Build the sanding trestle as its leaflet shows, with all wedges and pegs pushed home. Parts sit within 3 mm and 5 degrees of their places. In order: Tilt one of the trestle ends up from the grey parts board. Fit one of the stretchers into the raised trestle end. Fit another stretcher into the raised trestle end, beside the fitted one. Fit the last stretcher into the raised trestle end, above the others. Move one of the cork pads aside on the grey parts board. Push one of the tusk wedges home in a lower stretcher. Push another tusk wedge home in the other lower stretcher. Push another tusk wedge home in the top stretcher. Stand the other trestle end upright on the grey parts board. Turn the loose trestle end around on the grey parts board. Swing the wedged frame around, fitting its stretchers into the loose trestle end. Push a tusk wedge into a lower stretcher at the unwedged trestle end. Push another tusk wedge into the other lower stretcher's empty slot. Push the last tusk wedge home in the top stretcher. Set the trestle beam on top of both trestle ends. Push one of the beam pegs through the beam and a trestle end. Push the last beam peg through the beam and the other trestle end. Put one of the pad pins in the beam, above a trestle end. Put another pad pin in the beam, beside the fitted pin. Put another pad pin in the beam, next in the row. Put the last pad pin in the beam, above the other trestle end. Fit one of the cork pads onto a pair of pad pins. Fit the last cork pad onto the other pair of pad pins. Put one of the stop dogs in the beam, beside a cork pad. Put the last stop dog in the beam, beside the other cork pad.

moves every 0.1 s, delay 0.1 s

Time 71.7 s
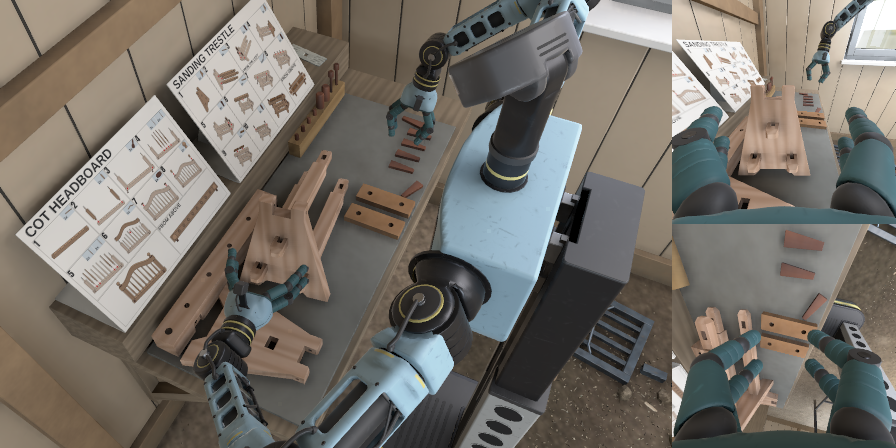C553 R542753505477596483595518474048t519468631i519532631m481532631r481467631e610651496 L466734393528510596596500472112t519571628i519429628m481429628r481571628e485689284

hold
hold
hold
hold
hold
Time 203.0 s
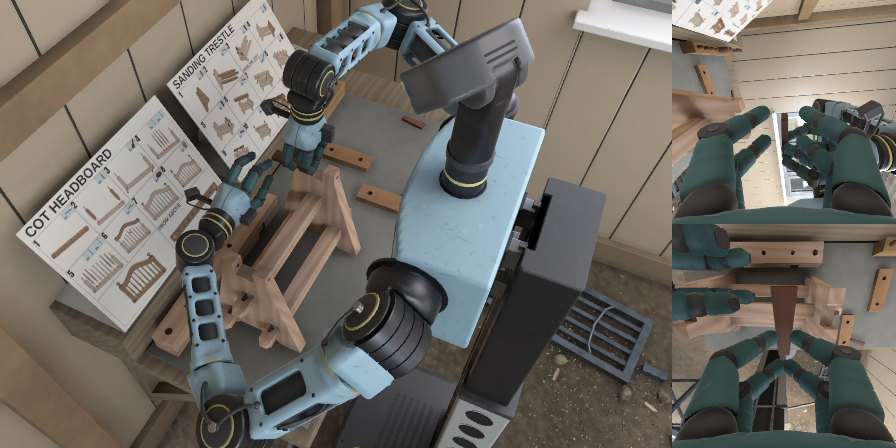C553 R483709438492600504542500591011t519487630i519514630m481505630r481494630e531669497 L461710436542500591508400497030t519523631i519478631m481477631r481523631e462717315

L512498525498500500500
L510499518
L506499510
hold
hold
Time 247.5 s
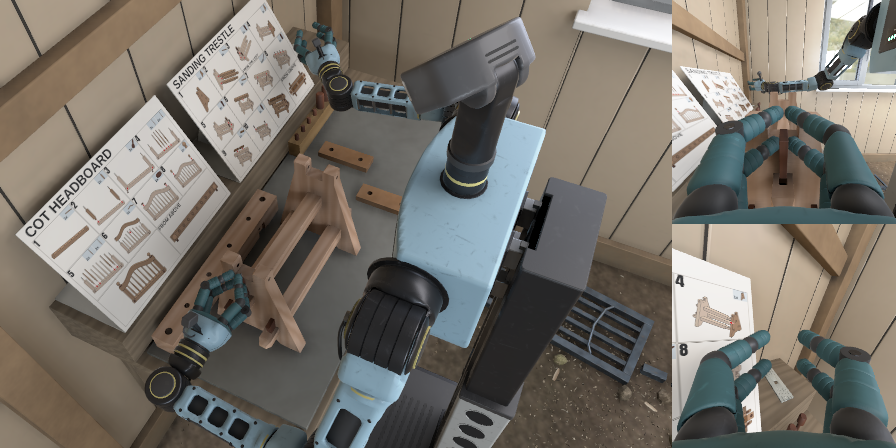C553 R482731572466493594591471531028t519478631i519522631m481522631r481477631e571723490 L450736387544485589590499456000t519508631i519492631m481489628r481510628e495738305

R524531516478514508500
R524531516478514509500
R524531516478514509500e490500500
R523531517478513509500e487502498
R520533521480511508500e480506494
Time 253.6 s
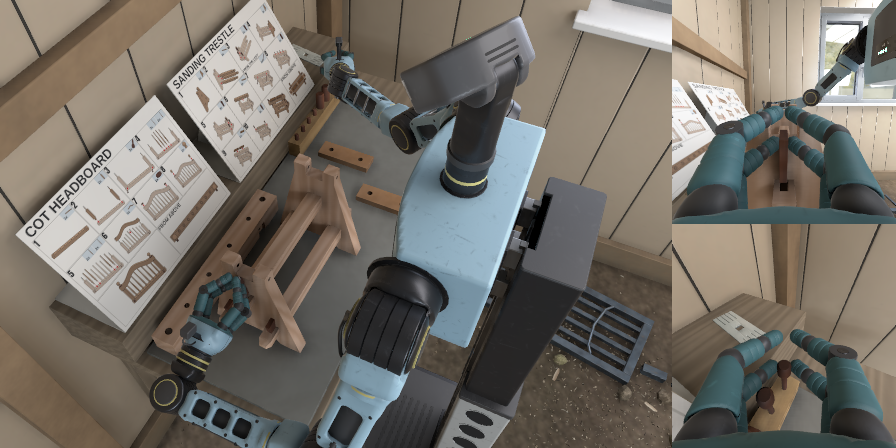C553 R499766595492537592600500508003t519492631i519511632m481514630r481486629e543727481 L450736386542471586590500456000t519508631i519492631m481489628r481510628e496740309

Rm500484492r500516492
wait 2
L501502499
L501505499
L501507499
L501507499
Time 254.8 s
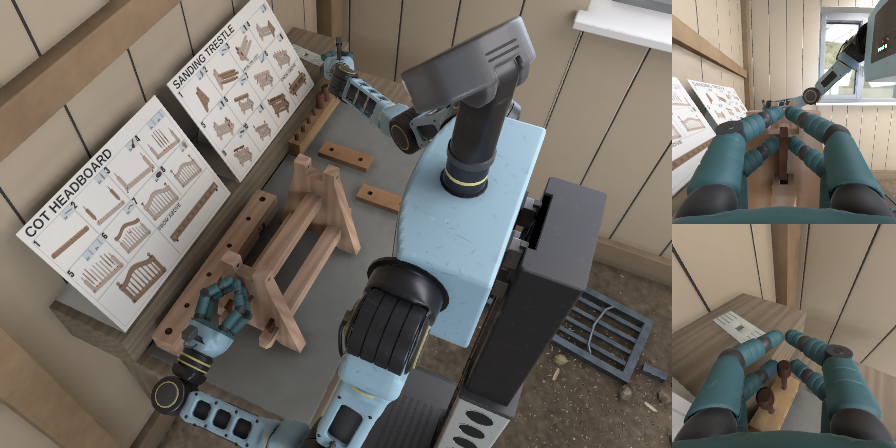C553 R499766595492537592600500508001t519492631i519509631m481514629r481486629e543727481 L450739386542470586590501456000t519508631i519492631m481489628r481510628e496740310

L501494499
hold
L500495499
hold
hold
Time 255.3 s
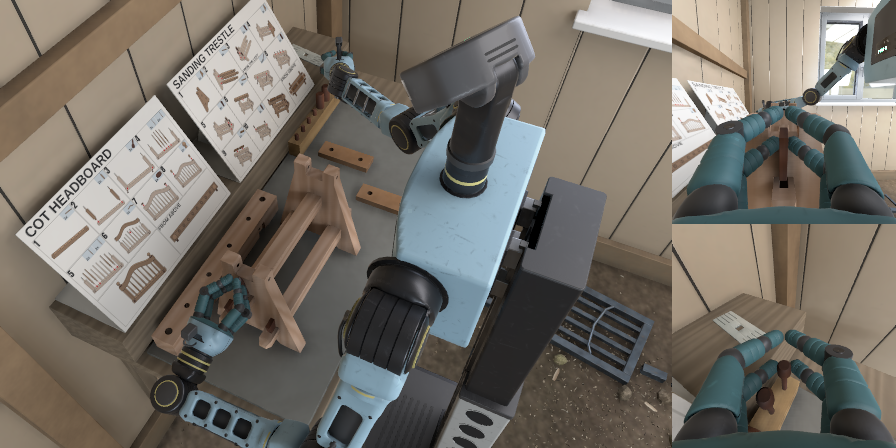C553 R499766595492537592600500508001t519492631i519509631m481514629r481486629e543727481 L450737386542471586590500456000t519508631i519492631m481489628r481510628e496740310

hold
hold
L501502499
L501504498
L501506498
L501506498
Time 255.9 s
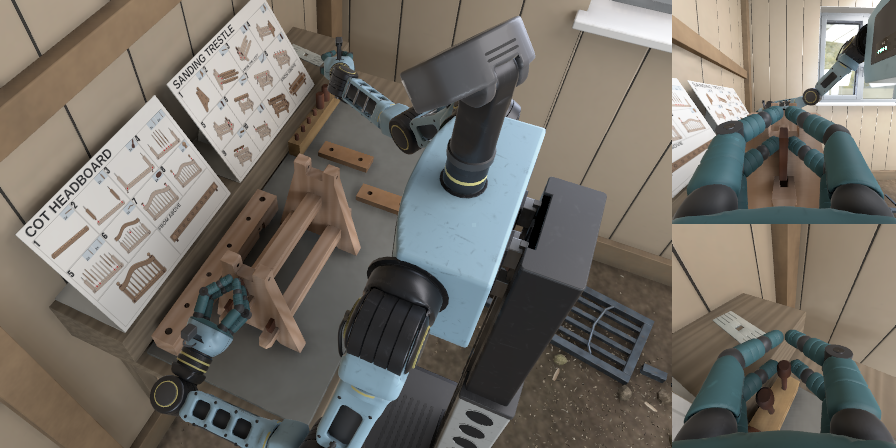C553 R499766595492537592600500508001t519492631i519509631m481514629r481486629e543727481 L450738386542470586590500456000t519508631i519492631m481489628r481510628e496740310

L501505499
hold
hold
hold
hold
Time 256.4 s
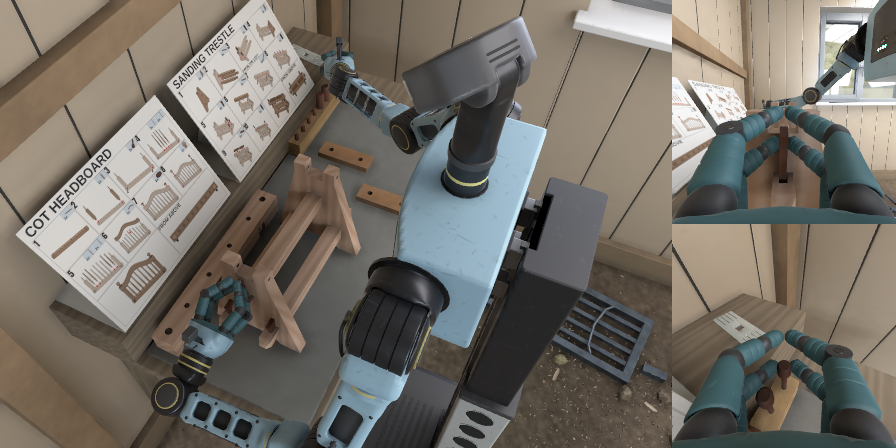C553 R499766595492537592600500508001t519492631i519509631m481514629r481486629e543727481 L450739386542470586590501456000t519508631i519492631m481489628r481510628e496740310

L501500499
L501497498
hold
L501497498
hold
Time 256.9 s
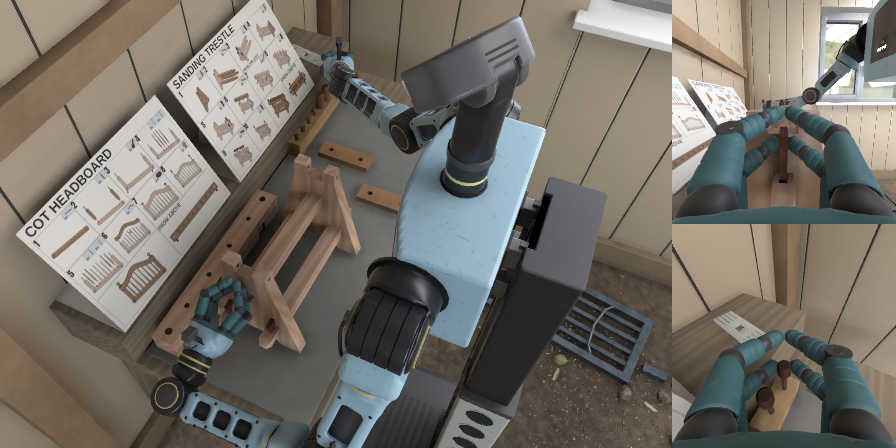C553 R498766595492537592600500508001t519492631i519509631m481514629r481486629e543727481 L450739385542471586590500456000t519508631i519492631m481489628r481510628e496740310

hold
hold
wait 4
L501502499
L501504499
L501505499
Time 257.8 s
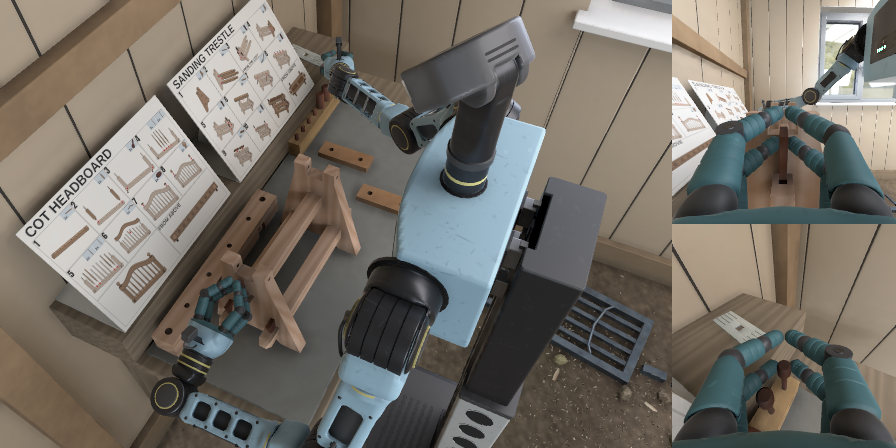C553 R499766595492537592600500508001t519492631i519509631m481514629r481486629e543727481 L450739385542471586590500456000t519508631i519492631m481489628r481510628e496740310

L501505499
hold
hold
L500501499
hold
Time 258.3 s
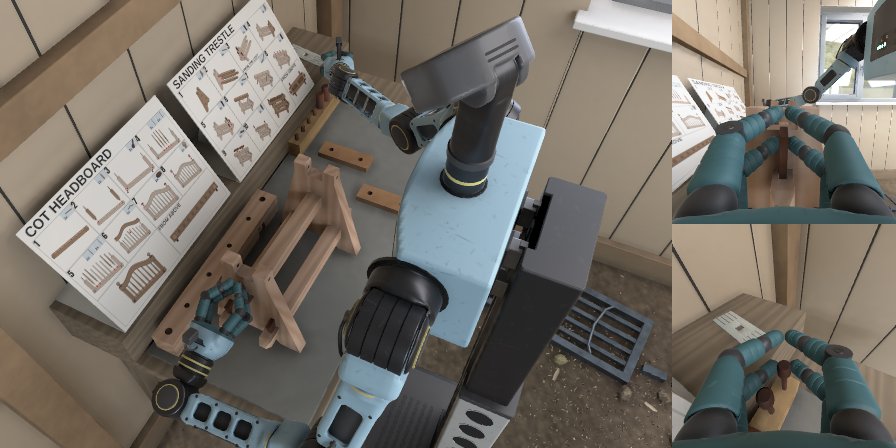C553 R499766595492537592600500508001t519492631i519509631m481514629r481486629e543727481 L450740385542470586590500456000t519508631i519492631m481489628r481510628e496740310

hold
hold
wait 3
L502500500496500502500
L503501502492501503500
L504502504488501505500
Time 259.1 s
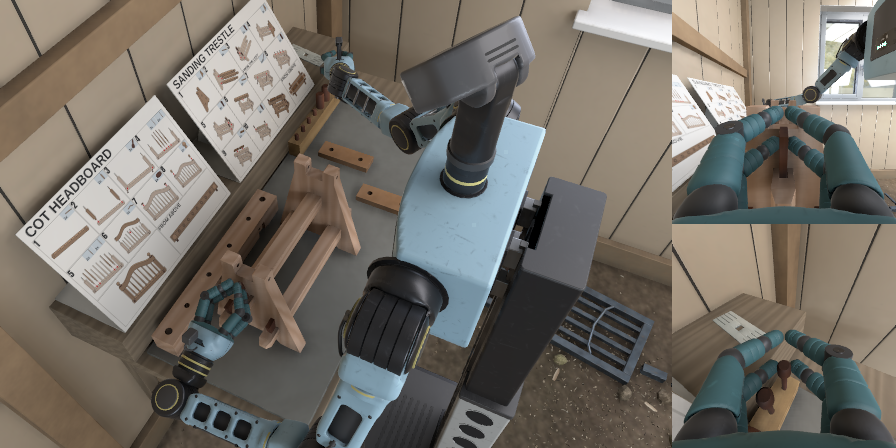C553 R499766595492537592600500508001t519492631i519509631m481514629r481486629e543727481 L450741385542472586590500456000t519508631i519492631m481489628r481510628e496740309

L503503505488501505500
L503508504490501504500
L502514503
L502517502
L502516501
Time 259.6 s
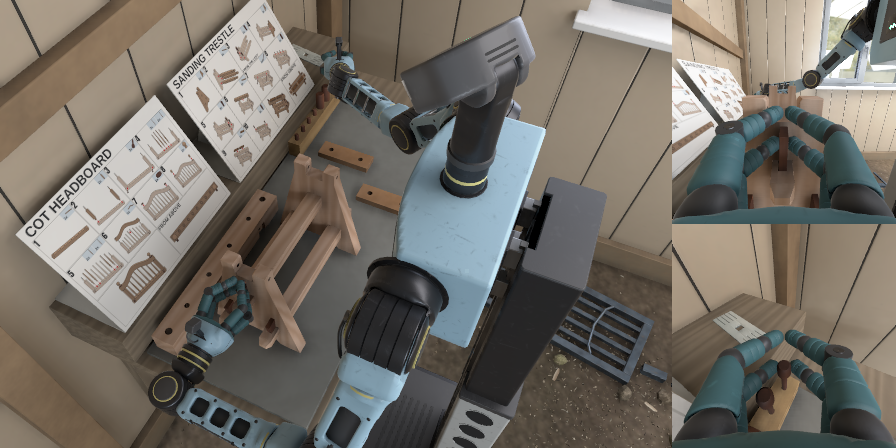C553 R499766595492537592600500508001t519492631i519509631m481514629r481486629e543727481 L451743387545486588589499455000t519508631i519492631m481489628r481510628e495739307

L502511501
hold
hold
hold
hold
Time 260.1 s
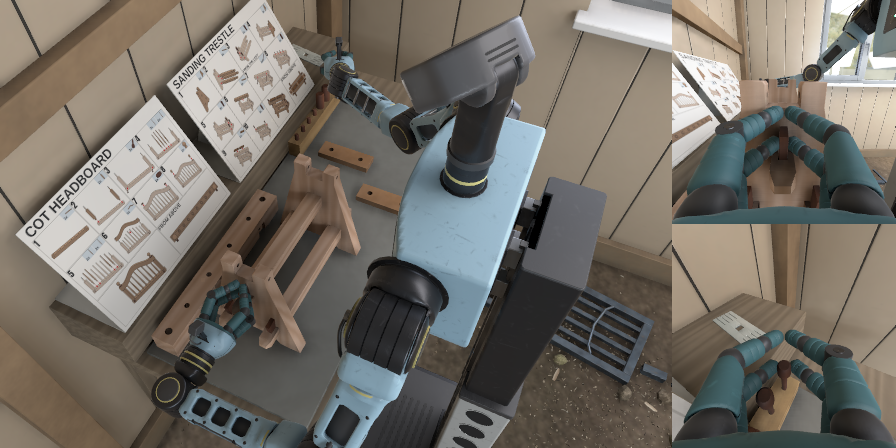C553 R499766595492537592600500508001t519492631i519509631m481514629r481486629e543727481 L451747388545486588589499455000t519508631i519492631m481489628r481510628e495739309

L501501498
L501502498
L501502498499500500500
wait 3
Lm500508496r500492496
Lm500501500r500501500
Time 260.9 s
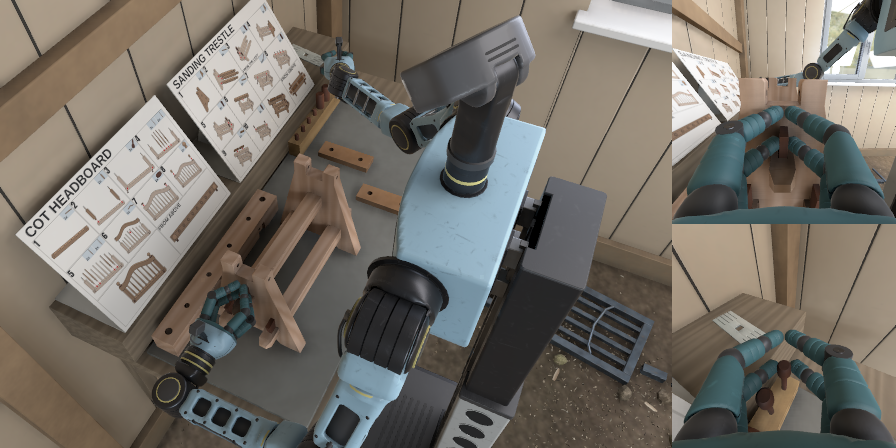C553 R499766595492537592600500508001t519492631i519509631m481514629r481486629e543727481 L451748388545487589589499455000t519508631i519492631m481488628r481511628e495739308

Lt500502500i500498500m500498500r500502500
Lt500505500i500495500m500496500r500504500
Lt500514500i500487500m500488501r500512501
Lt500524500i500476500m500474502r500525502
Lt500530500i500469500m500467503r500532503
Lm500477502r500523502
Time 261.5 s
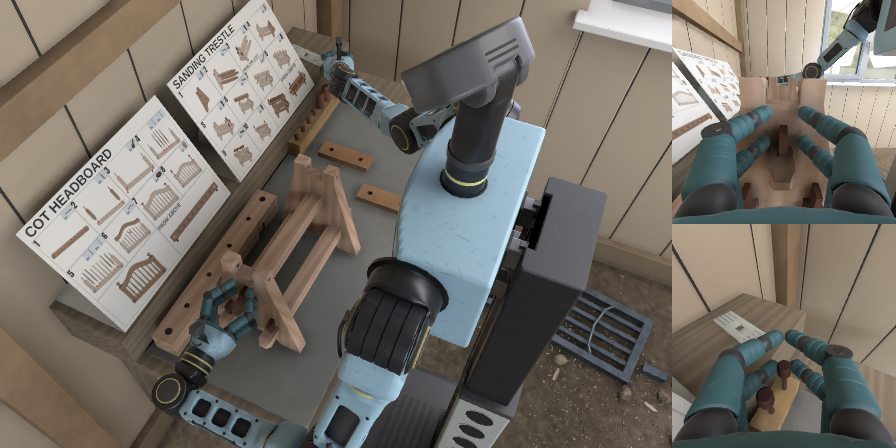C553 R498766595492537592600500508001t519492631i519509631m481514629r481486629e543727481 L451748388545487589589498455036t519527632i519475631m481471630r481528630e495739308

Lm500491500r500511500
hold
hold
Lm500499500
L495496491500500501500m500499500
L484490475498500502500
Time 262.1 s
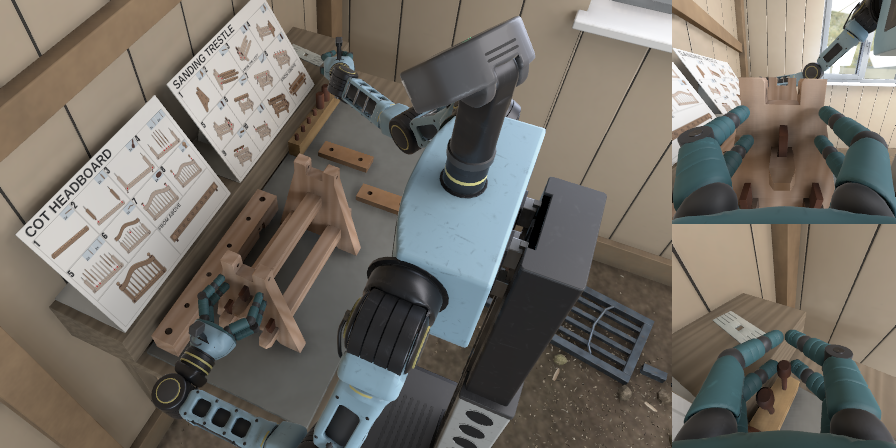C553 R499766595492537592600500508001t519492631i519509631m481514629r481486629e543727481 L451748388545487589589498455072t519544631i519456631m481457631r481544631e495739308

L478477474493500506500
L477459489487501510500
L482444511483501513500
L486438526480501515500e463476491
L490442534479500516500
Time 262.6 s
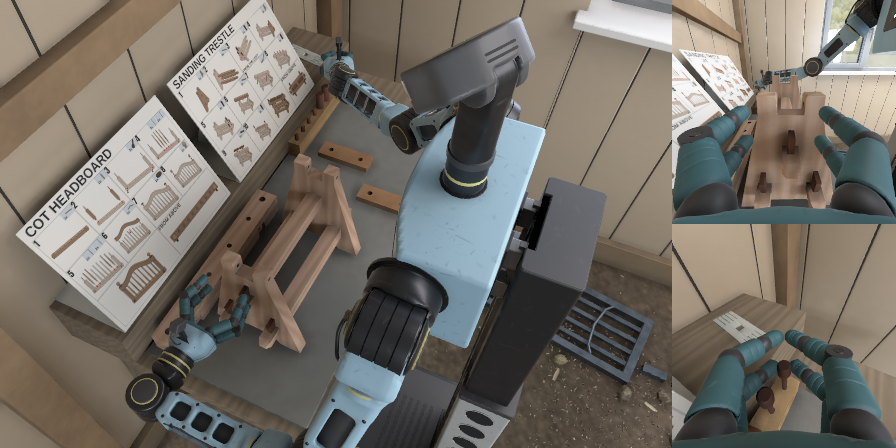C553 R498766595492537592600500508001t519492631i519509631m481514629r481486629e543727481 L443736384546504589589502454072t519544631i519456631m481456631r481544631e486733303

L494452538478500516500
L498465541478499516500
L503480545478499515500
L507494548478499515500
L511507551478498515500
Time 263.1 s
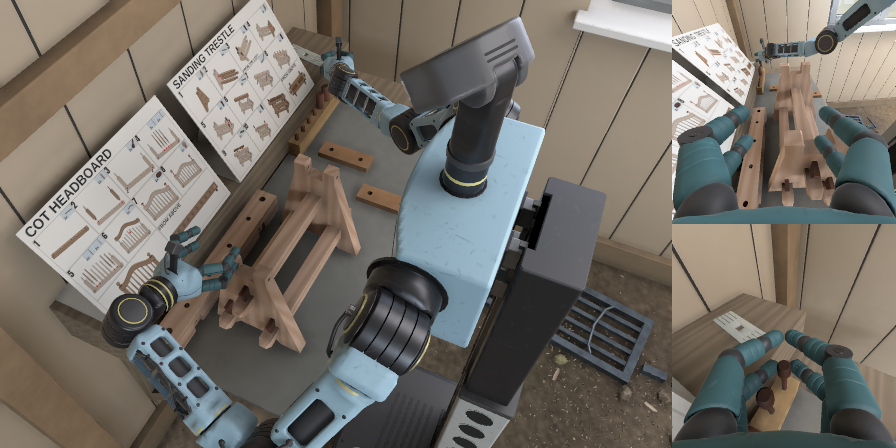C553 R498766595492537592600500508001t519492631i519509631m481514629r481486629e543727481 L442722400542539582588505452072t519544631i519456631m481456631r481544631e471724307

L513516552477498515500
L513521552477498515500
L511525549477497515500
L507529544477497516500
L502533538477496516500
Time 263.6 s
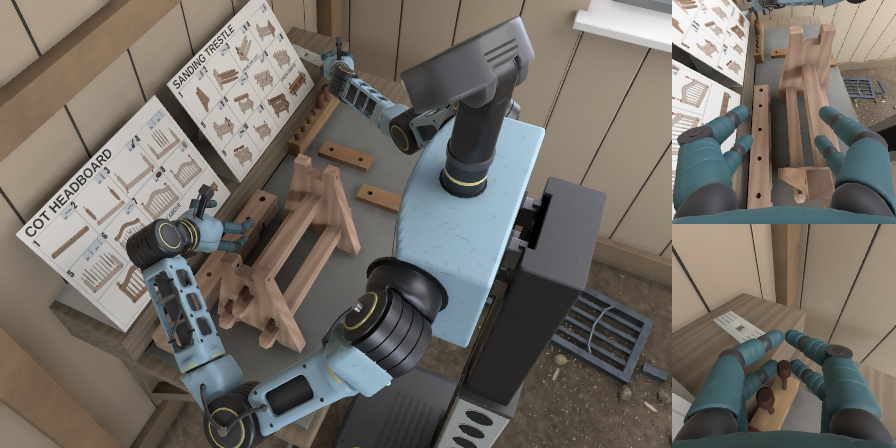C553 R498766595492537592600500508001t519492631i519509631m481514629r481486629e543727481 L445728418533566568587507452072t519544631i519456631m481456631r481544631e463720319

L497537531477496516500
L490541524477495516500
L484544518478494516500
L479548512478494516500
L476550509478494517500
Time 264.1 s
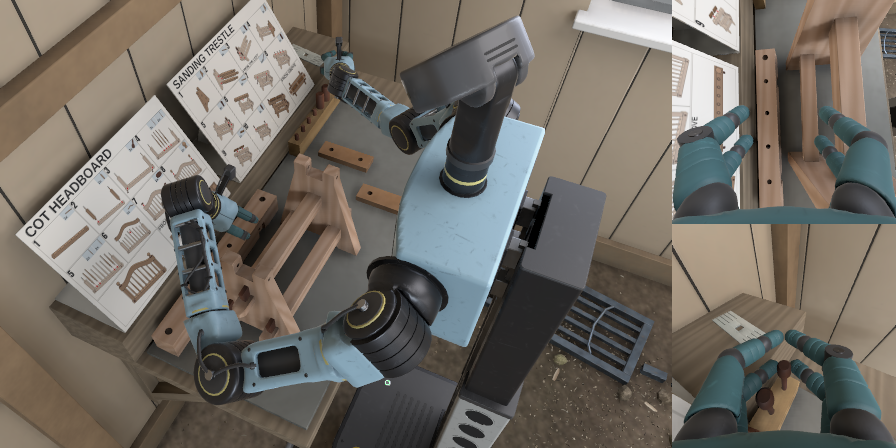C553 R499766595492538592600500508001t519492631i519509631m481514629r481486629e543727481 L443743430514588545588509454072t519544631i519456631m481456631r481544631e459716336

L475551507478494517500
L475552506478493517500
L477553505480494515500
L481556504483495513500
L487548502488497510500
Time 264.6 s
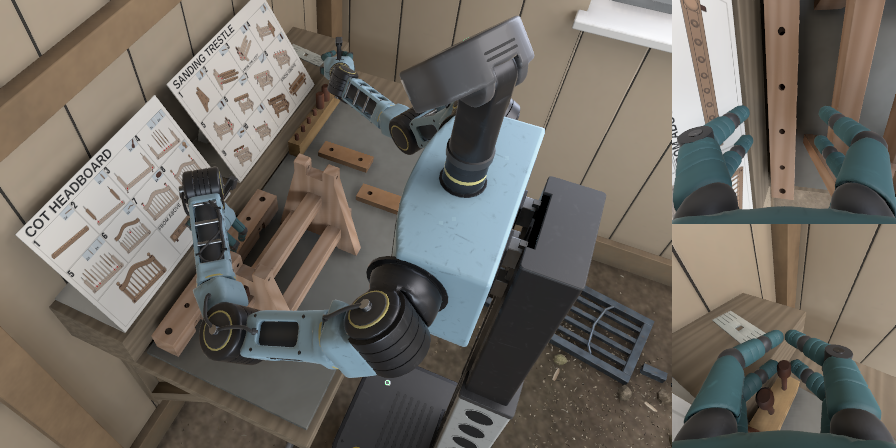C553 R499766595492538592600500508001t519492631i519509631m481514629r481486629e543727481 L432765434491598516590514458072t519544631i519456631m481456631r481544631e461713353

L493532500
L497516498
hold
hold
hold
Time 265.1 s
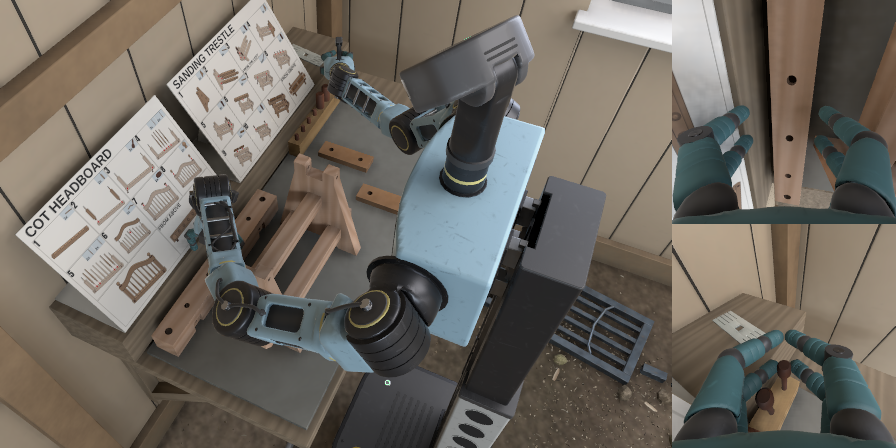C553 R499766595492537592600500508001t519492631i519509631m481514629r481486629e543728481 L429776434485599507589517458072t519544631i519456631m481456631r481544631e463714358

hold
L501500499e495492502
Le489481501
Le483470502
Le482463503
